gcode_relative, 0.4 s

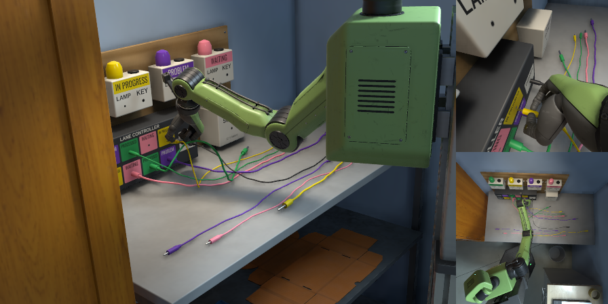R 639 -393 920, 57 19 -80, -32 -84 -43, 0, tips 19 35 107, 19 55 108, 7 45 64, -10 43 57. Base. Camera -32 936 1455, 33 -87 -36, -94 -34 -6

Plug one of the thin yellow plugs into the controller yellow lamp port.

G91 G1 X1.9 Y-1.1 Z-0.5 A0.0 B-0.4 C0.1 S0.1
